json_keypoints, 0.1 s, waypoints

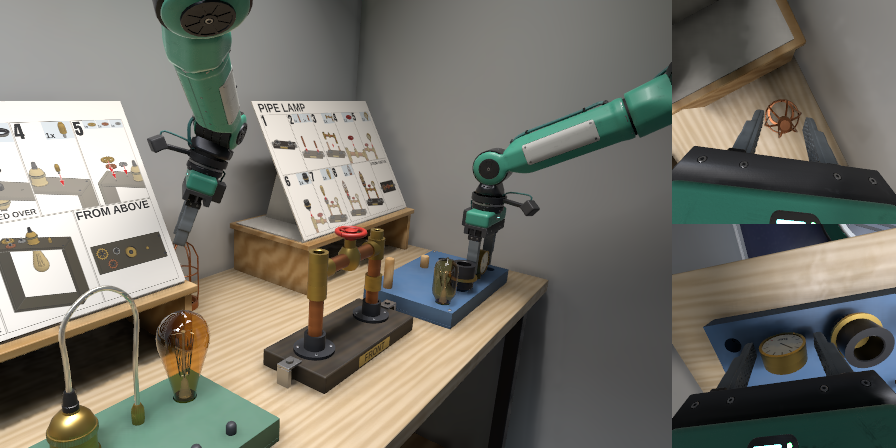R 532 -343 66, 1 1 -100, -37 93 0, 73. L 723 234 143, 9 33 -94, 96 -27 0, 50. Base. Camera -176 481 427, 81 -52 -27, -53 -85 5
{"right": {"points": [530.9, -343.3, 185.7, 549.7, -385.8, 65.6, 514.9, -299.6, 65.7]}, "left": {"points": [712.3, 194.0, 256.1, 756.9, 224.2, 143.3, 689.5, 243.3, 143.5]}, "base": [0.0, 0.0, 0.000]}

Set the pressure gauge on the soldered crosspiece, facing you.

{"right": {"points": [530.9, -343.7, 185.9, 542.2, -367.6, 65.9, 522.3, -318.5, 66.0]}, "left": {"points": [712.3, 193.8, 256.0, 737.7, 229.5, 143.3, 708.7, 237.5, 143.3]}, "base": [0.3, 0.4, 0.000]}
